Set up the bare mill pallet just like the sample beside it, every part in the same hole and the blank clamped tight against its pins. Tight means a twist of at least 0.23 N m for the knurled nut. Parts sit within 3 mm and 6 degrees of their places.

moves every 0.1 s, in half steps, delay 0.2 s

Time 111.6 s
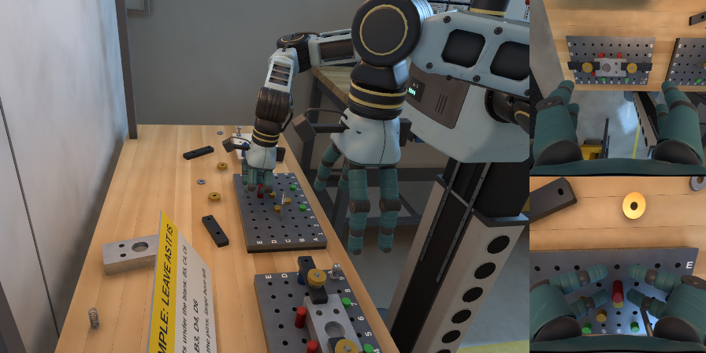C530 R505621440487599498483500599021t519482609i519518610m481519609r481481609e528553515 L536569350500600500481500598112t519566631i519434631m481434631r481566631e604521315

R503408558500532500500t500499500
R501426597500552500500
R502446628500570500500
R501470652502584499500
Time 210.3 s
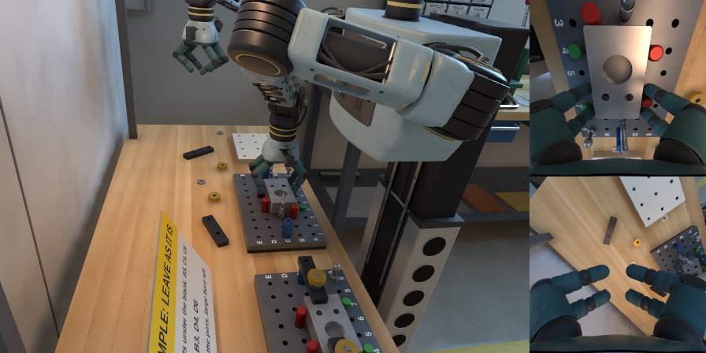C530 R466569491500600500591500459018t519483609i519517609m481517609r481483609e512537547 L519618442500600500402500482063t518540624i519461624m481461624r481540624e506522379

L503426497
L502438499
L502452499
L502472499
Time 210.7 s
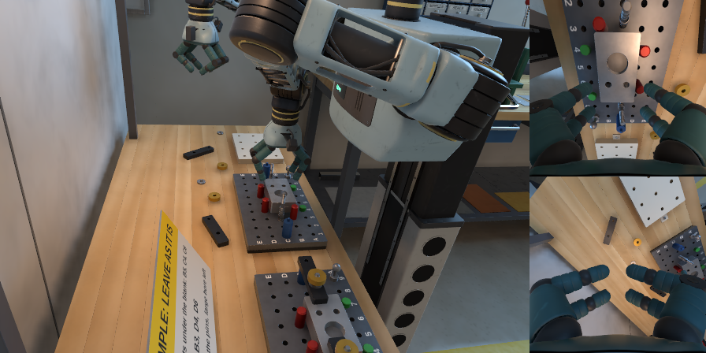C530 R466569491500600500591500459018t519483609i519517609m481517609r481483609e512537547 L519608442500600500402500482064t519540624i519461624m481461624r481540624e507517377

hold
hold
hold
hold
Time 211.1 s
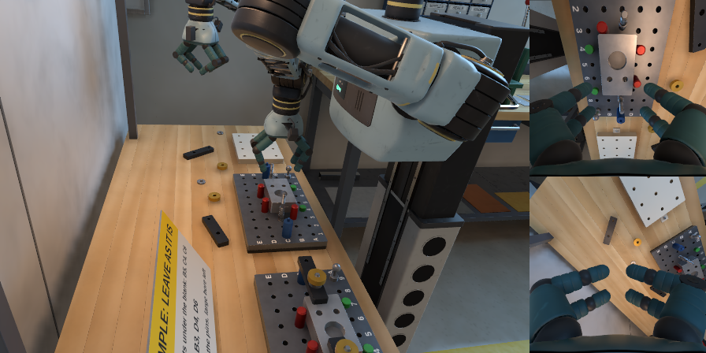C530 R466569491500600500591500459018t519483609i519517609m481517609r481483609e512537547 L519604442500600500402500482064t519540624i519461624m481461624r481540624e508515375

B496500500
B483501500
B468501500
B458501500
B459501500
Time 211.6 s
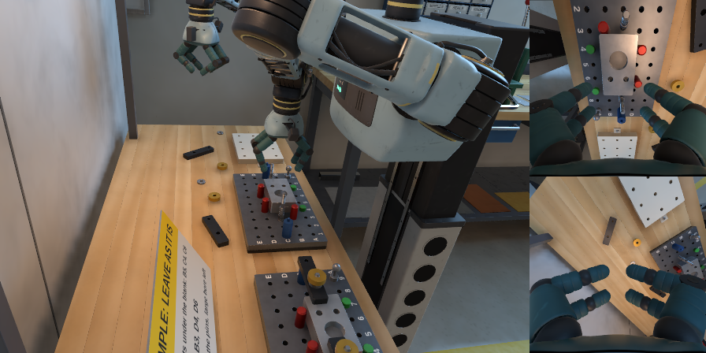C530 R467569491501600500591499459018t519483609i519517609m481517609r481483609e515537548 L520604442501600500402501482064t519540624i519461624m481461624r481540624e511515375

B469502500
hold
hold
hold
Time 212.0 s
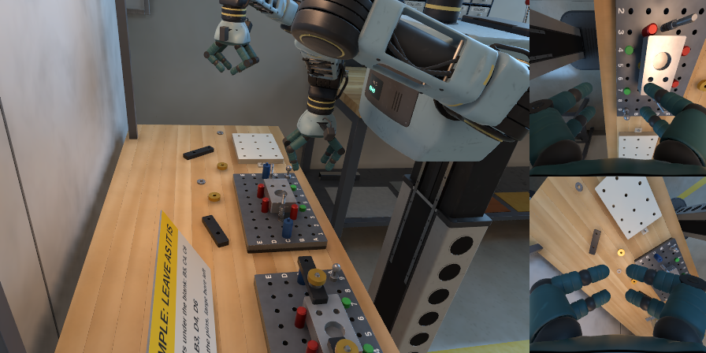C530 R488568494499600500591501459018t519483609i519517609m481517609r481483609e531537550 L540603446499600499402499482064t519540624i519461624m481460624r481540624e527515377

hold
L511496501500500500500
hold
L507498499
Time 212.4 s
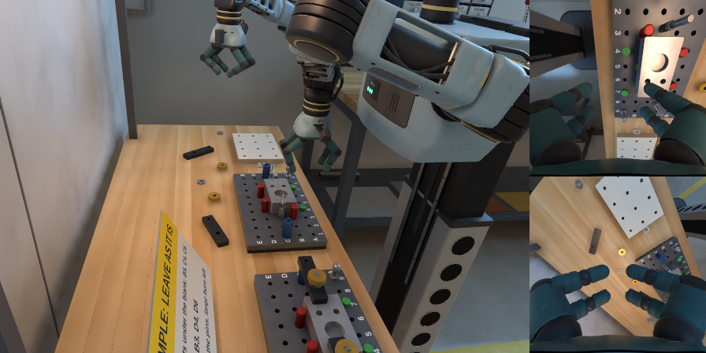C530 R483569493501600500591499459018t519483609i519517609m481517609r481483609e530537550 L536604445501600500402501482064t519540624i519461624m481461624r481540624e527515377

hold
hold
hold
hold
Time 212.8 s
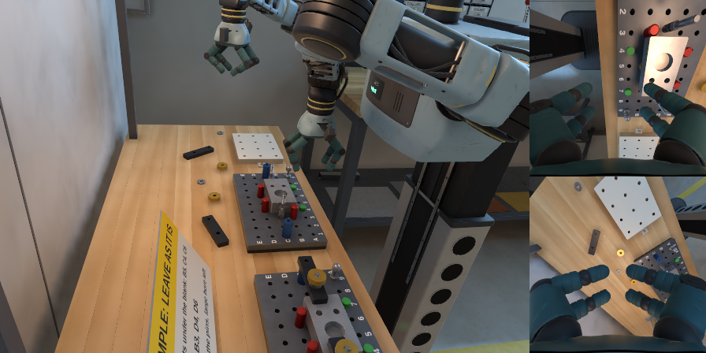C530 R485569493500600500591500459018t519483609i519517609m481517609r481483609e530537550 L538604445500600500402500482064t519540624i519461624m481460624r481540624e527515377

L505496496
L500488484
L493474464
L483446431
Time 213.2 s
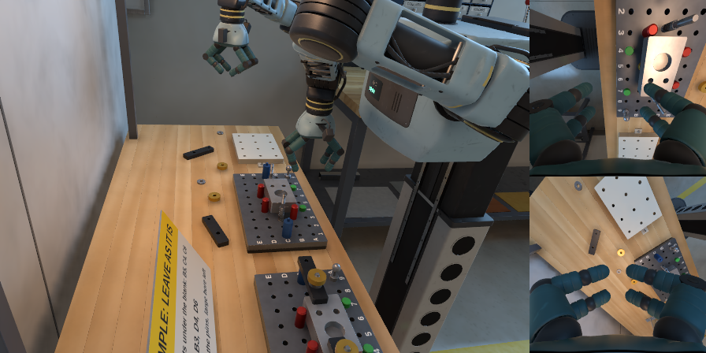C530 R485568493500600500591500459018t519483609i519517609m481517609r481483609e530537550 L538603445500600500402500482064t519540624i519461624m481460624r481540624e527515377

L477420396
L469398366
L466386344
L465382333
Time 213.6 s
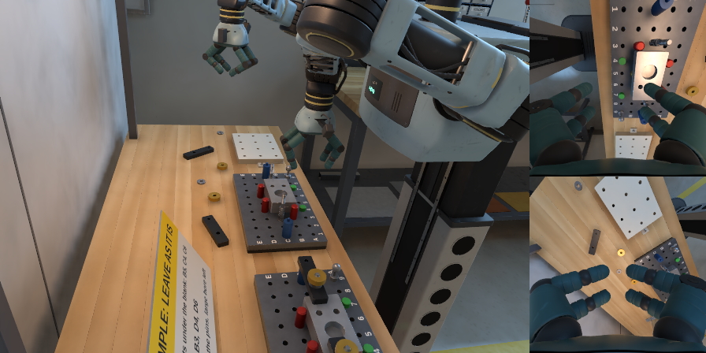C530 R485569494500600500591500459018t519483609i519517609m481517609r481483609e530537550 L535597437500600500402500482064t519540624i519461624m481460624r481540624e529511367

R502500499t500494501i500506500m500506500r500494501 L463384328
R498508501500502500500t500492501i500508500m500508500r500492501 L463400328
R494520502500504500500t500501500i500499500m500499500r500501500 L462418327
R485542505500508500500r500504500 L462446327
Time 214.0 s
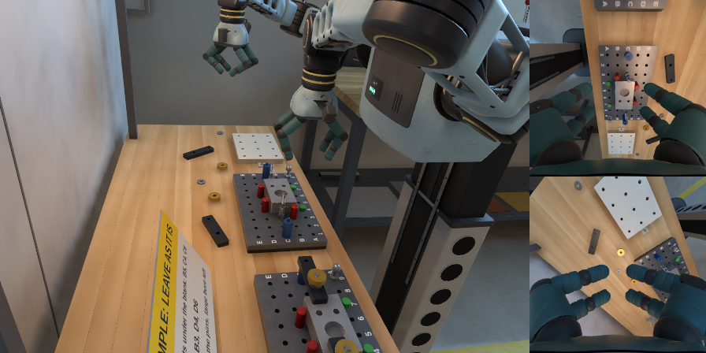C530 R485569493500600500591500459023t519480609i519519609m481520609r481481609e531537550 L528577409500600501402500482064t519540624i519461624m481460624r481540624e548508333

R477562507500512500500 L462470327e610546416
R469582510501516502500 L462488327
R465592514501518502500 L462496327
R461600515501520502500 L463498331
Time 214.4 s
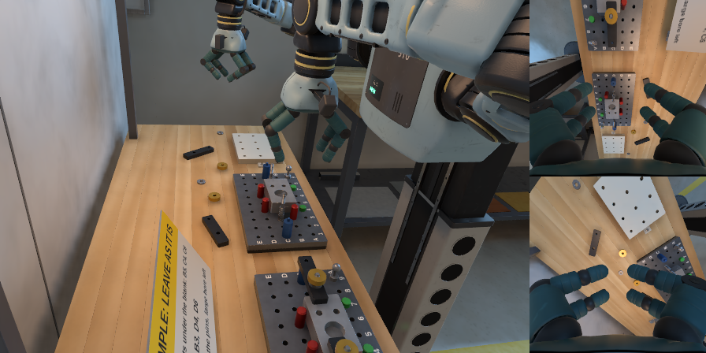C530 R482575494501600499589499455019t519483609i519518609m481518609r481482609e531539550 L522569383500600501402500482064t519540624i519461624m481460624r481540624e566515317

R461602515501520502500 L465500340
R461604515501522502500 L471502364
R459604517500522503500 L477502393
R459604517500522503500 L488502431
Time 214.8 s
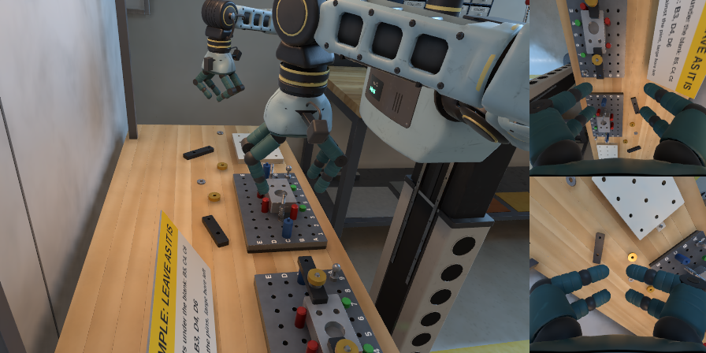C530 R477589496501600500585499447018t519483609i519517609m481517609r481483609e530542550 L516568360500600501402501482064t519540624i519461624m481460624r481540624e576521312

R459604517500520503500 L494500463
R461604515500520503500
R463604516500518503500 L500498494498500501500
R469600513500516503500
